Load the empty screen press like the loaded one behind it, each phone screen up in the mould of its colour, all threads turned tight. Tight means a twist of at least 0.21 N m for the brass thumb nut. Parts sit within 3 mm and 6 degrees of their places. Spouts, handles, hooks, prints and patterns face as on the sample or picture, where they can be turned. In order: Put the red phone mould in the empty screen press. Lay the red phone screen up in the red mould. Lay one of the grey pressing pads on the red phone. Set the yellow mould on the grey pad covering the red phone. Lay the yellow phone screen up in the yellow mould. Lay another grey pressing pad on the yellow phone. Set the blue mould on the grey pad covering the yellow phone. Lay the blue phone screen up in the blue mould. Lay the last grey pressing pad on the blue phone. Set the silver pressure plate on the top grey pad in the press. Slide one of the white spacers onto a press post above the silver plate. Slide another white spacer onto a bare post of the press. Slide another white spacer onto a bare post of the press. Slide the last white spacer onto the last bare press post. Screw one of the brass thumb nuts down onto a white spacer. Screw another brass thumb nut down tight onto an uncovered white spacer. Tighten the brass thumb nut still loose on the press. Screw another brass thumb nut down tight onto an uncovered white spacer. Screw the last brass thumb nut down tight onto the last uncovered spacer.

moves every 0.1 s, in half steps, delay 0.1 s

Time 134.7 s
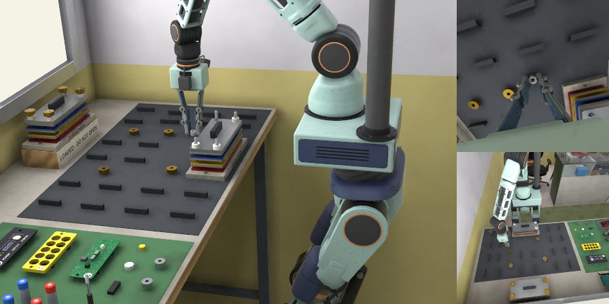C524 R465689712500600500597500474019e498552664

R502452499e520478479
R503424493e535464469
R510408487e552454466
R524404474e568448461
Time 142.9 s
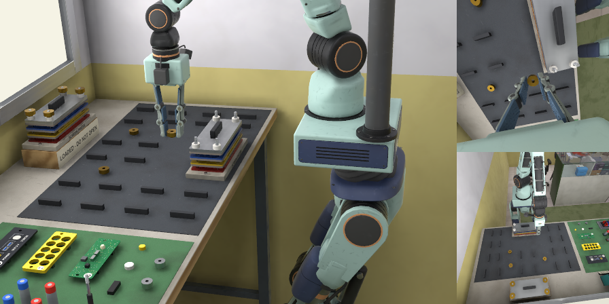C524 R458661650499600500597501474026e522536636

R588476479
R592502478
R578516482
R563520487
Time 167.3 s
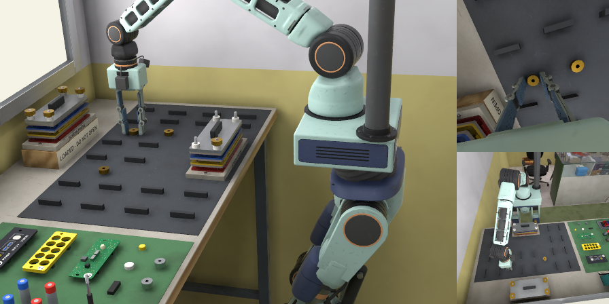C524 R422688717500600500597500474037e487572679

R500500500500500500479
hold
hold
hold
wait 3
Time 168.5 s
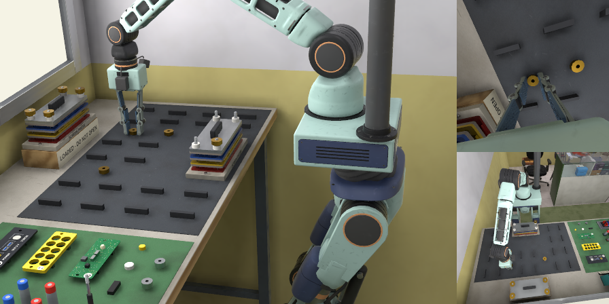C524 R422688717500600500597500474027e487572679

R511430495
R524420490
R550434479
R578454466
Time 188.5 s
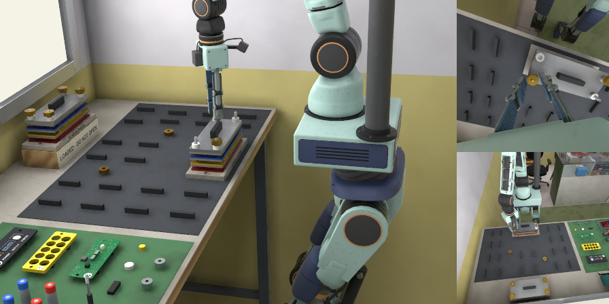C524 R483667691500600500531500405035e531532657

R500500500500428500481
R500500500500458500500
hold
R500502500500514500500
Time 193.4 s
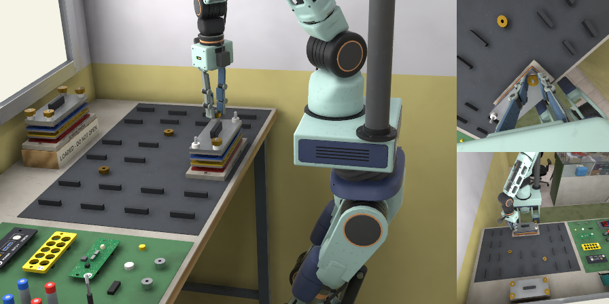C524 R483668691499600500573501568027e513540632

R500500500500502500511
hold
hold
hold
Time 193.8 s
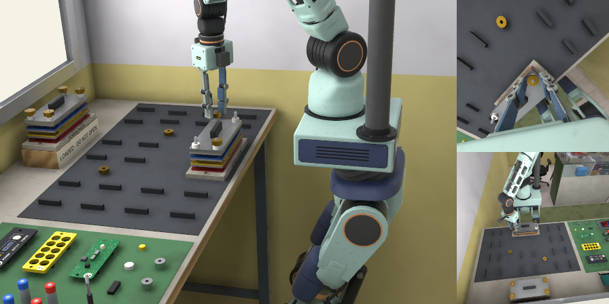C524 R483668691499600500574501567037e513540632

hold
hold
R500492500502476499500
R500482500502448499500
R499474498500420500500
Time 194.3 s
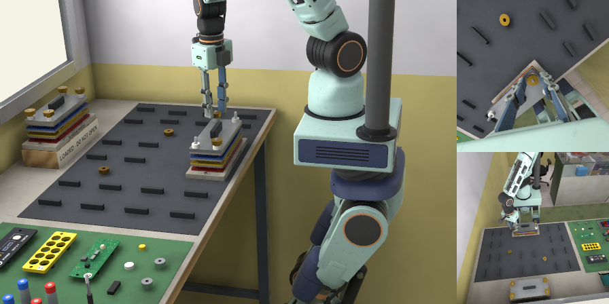C524 R483666691500600500565500576038e514540632

R501472497500400500500
R499480491500392500500
R498490482499392498500
R501496471499392498500
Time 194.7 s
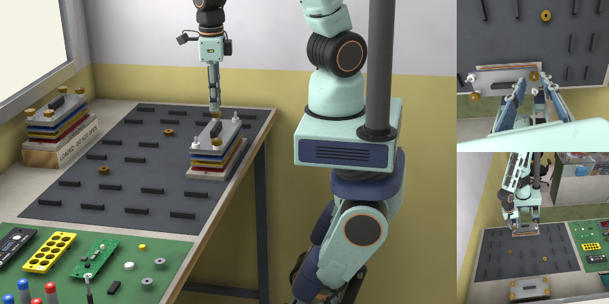C524 R483662690500600500496500600038e525534639

R502498461500390500500
R501498452500390500500
R501500448500390500500
R500502443500392500500
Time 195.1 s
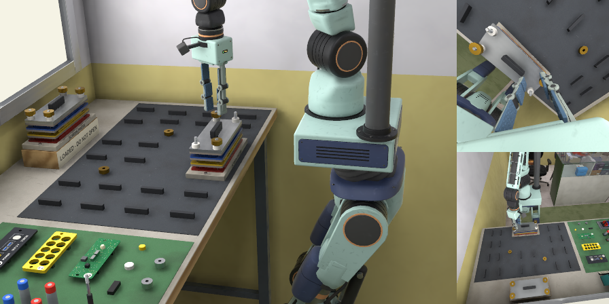C524 R483661681500600501423500564038e534531643

R502500438499392498500
R503500432499390498500
R501500433497392499500
R502500435497394499500
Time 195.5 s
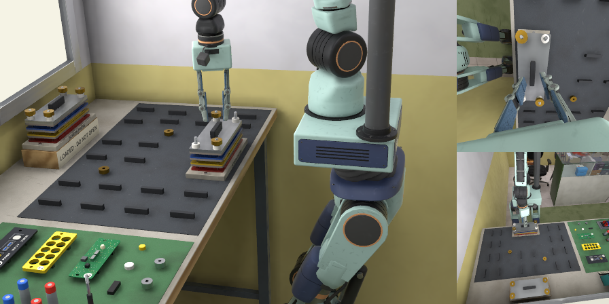C524 R484661667500600501401500486038e541529645

R502500438500390500500
R501500441500392500500
R501500445499390498500
R501500452499392498500
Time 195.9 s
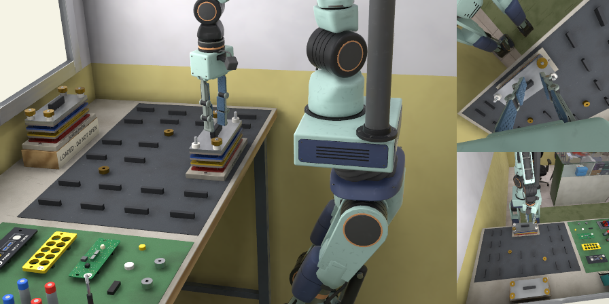C524 R484661655500600501436500423038e545528645

R502500457497392499500
R501500467498392501500
R501500478500390500500
R500506488500392500500
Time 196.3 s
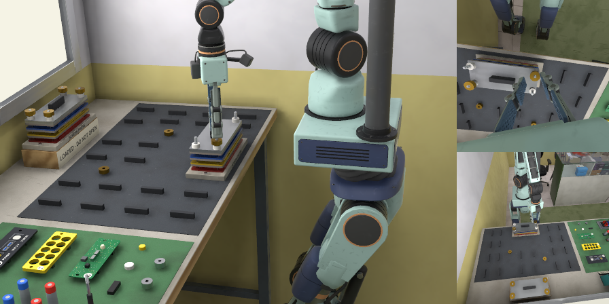C524 R484661645499600500523501403038e546528645

R500516496499390498500
R500522500499390498500
R500524500500394500500
R500520500500414500500
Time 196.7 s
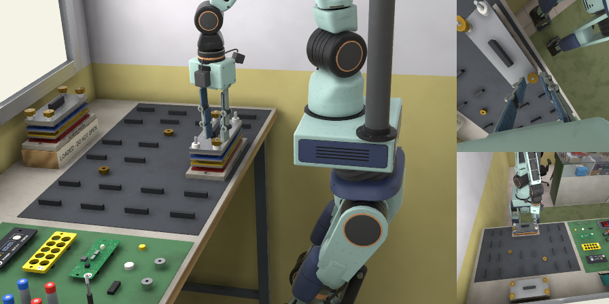C524 R484665644500600500587500451038e543529643

R501516502500434500479e485504488
R500508500500462500500
R502502499500484500500
hold
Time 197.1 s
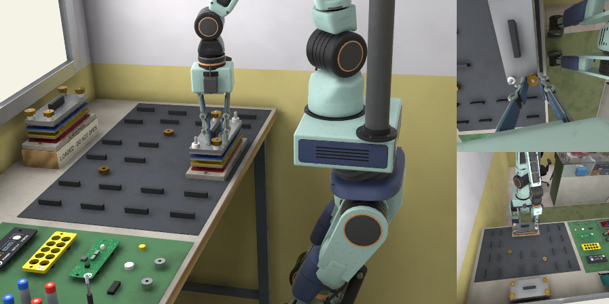C524 R484668644500600500600500491026e540530641

hold
R500500500500526500500
R500500500500556500500
R500500500500584500500
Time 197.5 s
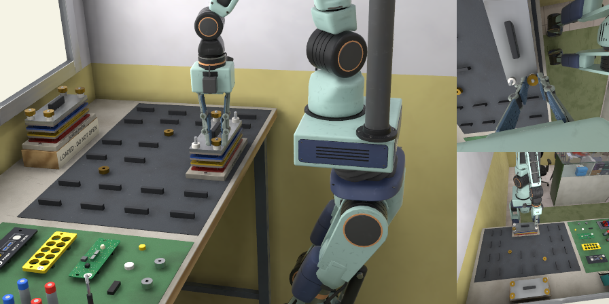C524 R484668644500600500598500478025e540530641

R500500500500602500500
R500500500500610500500
R500500500500608500500
R500500500500612500500
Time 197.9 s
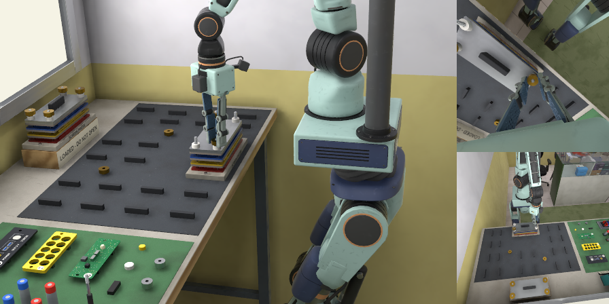C524 R484668644500600500557500418025e540530641

R500498500500614500500
R500498500500608500500
R500498500500610500500
R500498500500612500500e503500489
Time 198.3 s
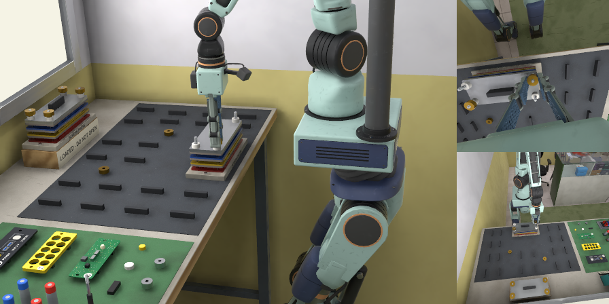C524 R484668644500600500477500403025e540530640

R500498500500610500500
R500498500501612502500
R500498500501612502500
R500498500498610501500
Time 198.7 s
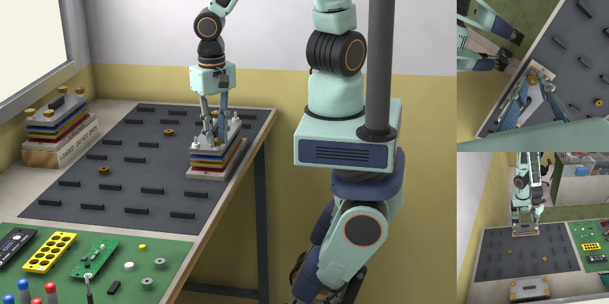C524 R484668644500600500412500452025e540530638

R500498500498612501500e501500486
R500498500500612500500
R499498498500610500500
R500500500500614500500
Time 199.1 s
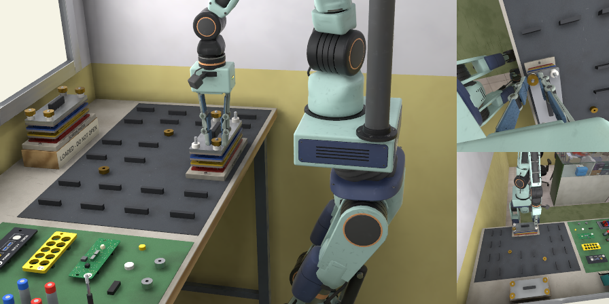C524 R484668644500600500405500532028e540530635

R500500500500610500500
R500500500500592500500
R500500500500570500500
R501500502500538500500
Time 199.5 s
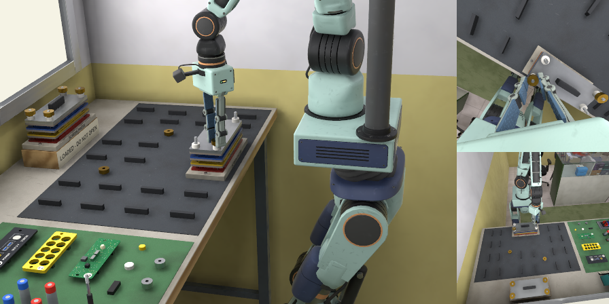C524 R484668644500600499451501587027e540531631

hold
R500500500
hold
R500500500502506499500
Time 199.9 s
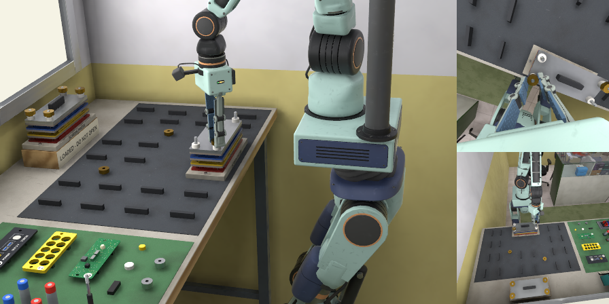C524 R484668644500600499461501592027e540531630

R500500500502534499500
R500500500500564500500e501506471
R500502500500576500500e500514446
R501502502501572502500e496524420
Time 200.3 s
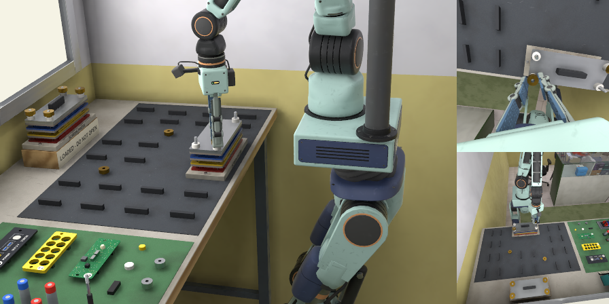C524 R484667644500600500485500599027e540532627

R500500500503544501500
R500500500503516501500
hold
hold
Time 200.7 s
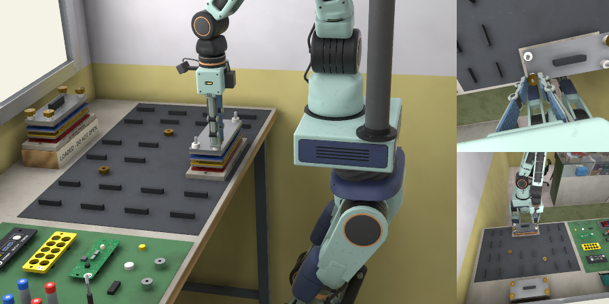C524 R484668644500600500520500598026e539535616

R501500502500524500500e494518459
R501500502500546500500e489536425
R498500501502556499500e487548410
R498500501502552499500e486552412
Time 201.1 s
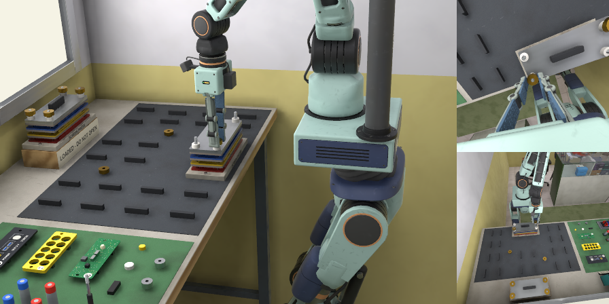C524 R485667644500600499540501591028e538538609

R499500503502532499500
hold
hold
R501502502500500500510
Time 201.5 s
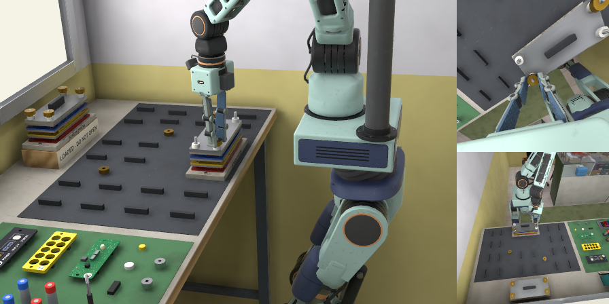C524 R484667644500600500557500582027e536544598

hold
hold
hold
R500500500500496500500e502506492
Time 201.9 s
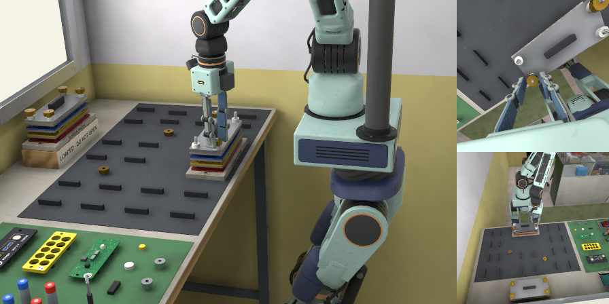C524 R484668644500600500557500582037e536544598

R500500500500482500500e501512483
R500500500500462500500e500502496
R499500498500430500500
R500500500500406500500
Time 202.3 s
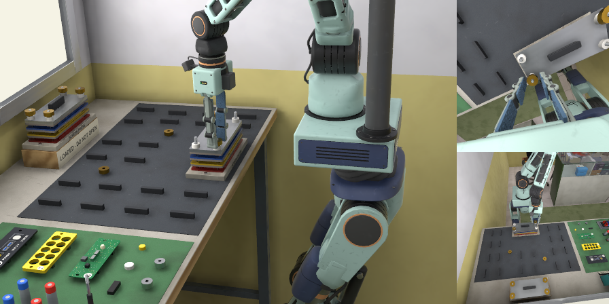C524 R484668644500600500538500592037e536546596

R500500500500396500500e512454577
R500500500500394500500
R498498501500392500500
R500498500500398500500
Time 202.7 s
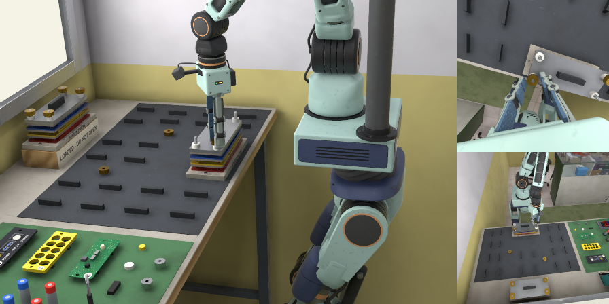C524 R484668644500600500461500592037e538537611

R499500498500418500500
R500500500500446500480
R500500500500472500500
R500502500500494500500
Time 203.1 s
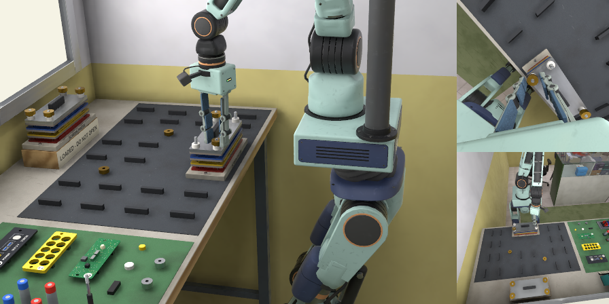C524 R484668644500600500419500559031e539533622

R500502500500524500500
R500502500500550500500
R500502500500560500500
R500502500500558500500
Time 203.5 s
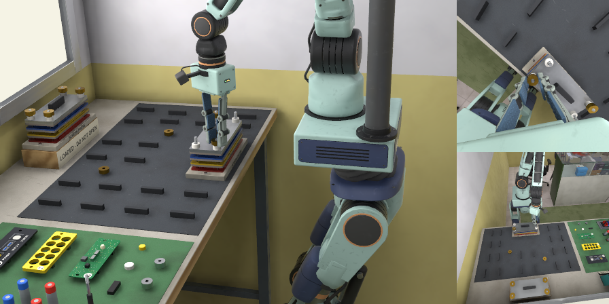C524 R484668644500600500434500575026e539533620

R500500500500538500500
hold
R500500500500504500500
hold
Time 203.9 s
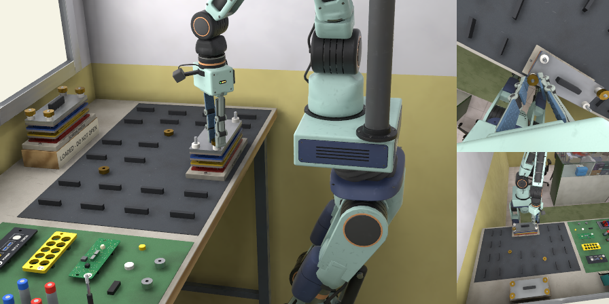C524 R484668644500600500451500587027e539535615

R500500500500502500511
hold
hold
hold
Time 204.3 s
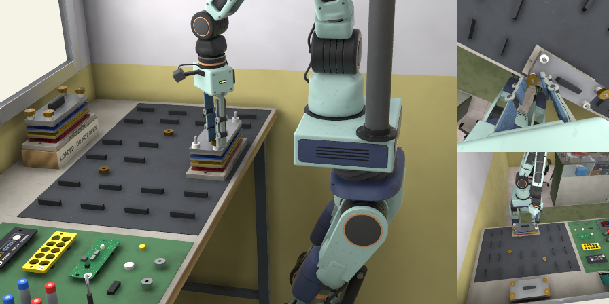C524 R484668644500600500452500588038e539535615

hold
hold
Re502494515
Re503488536
Re504484549
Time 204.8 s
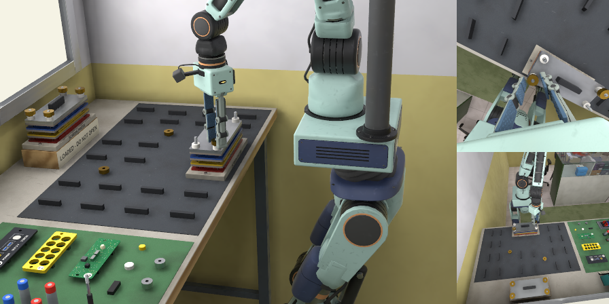C524 R484668644500600500452500588038e539535616

Re503484550
Re502488546
Re502490541
Re501492537
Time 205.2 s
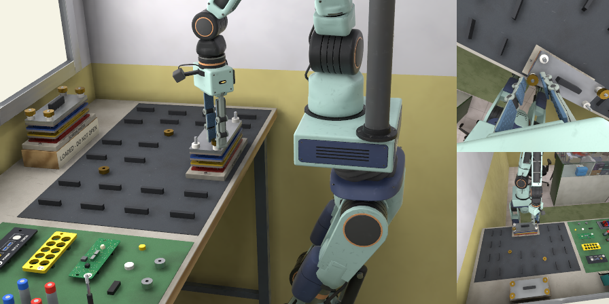C524 R484668644500600500452500588038e539532627

Re502494534
Re502496529
Re501496525
Re500496523
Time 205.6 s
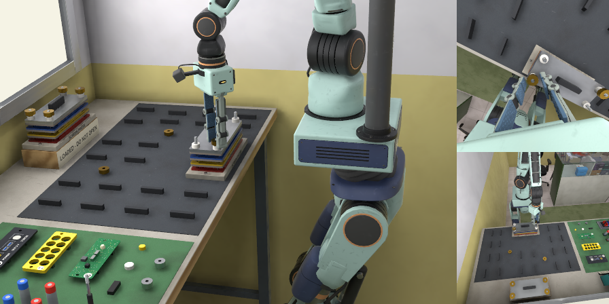C524 R484668644500600500452500588038e540530634

hold
R500500500e502498518
Re501498521
hold
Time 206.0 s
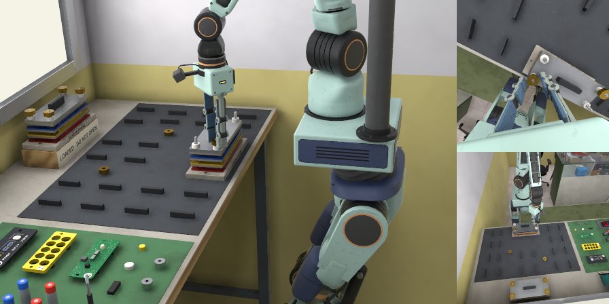C524 R484668644500600500452500588038e540530638

R500496500500498500500e505498516
R499476498500490500500
R499454503500474500500
R495432508500442500500
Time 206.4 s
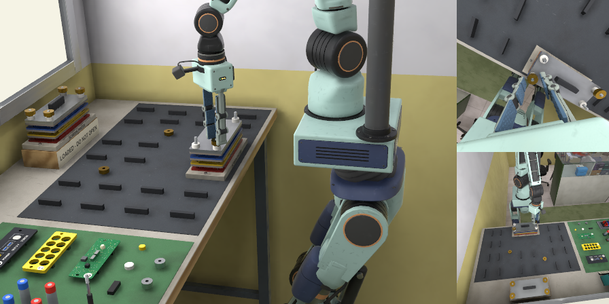C524 R484664644500600500447500585038e542529642

R488422519500412500500
R478438541500398500500
R470466558500396500500
R466498563502398499500
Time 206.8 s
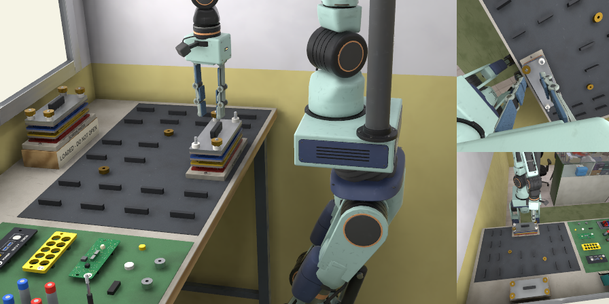C524 R481650650499600500407499536038e553528648

R467518560502398499500
R468528559502398499500
R471530556502402499500
R472530554500400500500
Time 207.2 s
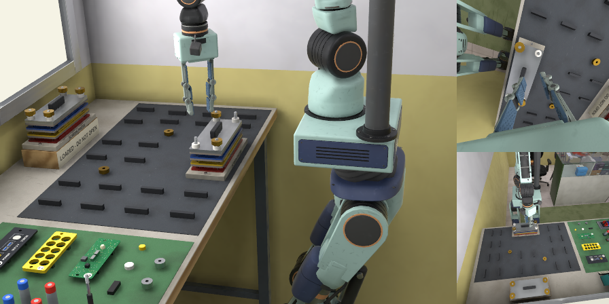C524 R474654664500600500408500461038e542529645

R469530557501396502500
R469532557501394502500
R471532556501394502500
R469532557501394502500
